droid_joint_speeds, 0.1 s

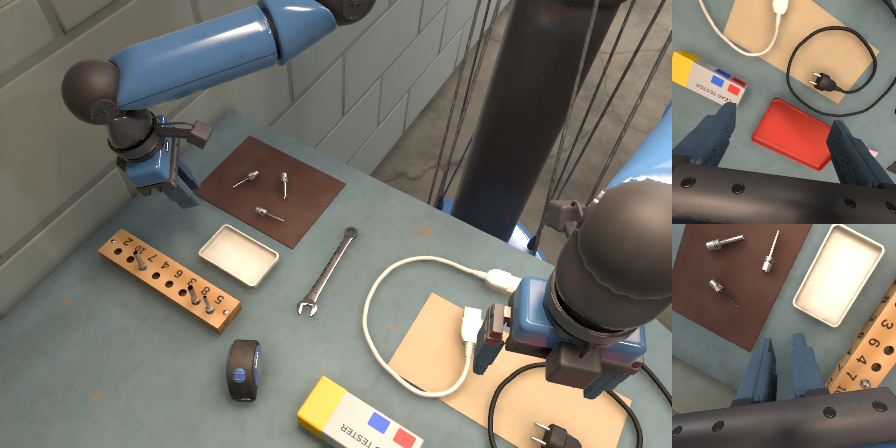R joints 50 17 70 1 -103 22, 337 -518 87, -16 23 -96, 95 31 -8, 20. L joints -28 33 72 0 -105 28, 562 -41 229, 0 0 -100, 0 100 0, 94. Torso joints 845. Base. Camera 799 -189 745, -57 -12 -82, -23 97 1

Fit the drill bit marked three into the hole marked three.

[0.05, -0.13, 0.05, -0.16, -0.17, -0.73, 0.79, 0.00, 0.00, 0.00, 0.00, 0.00, 0.00, 0.00, 0.000, 0.000, 0.000, 0.00]
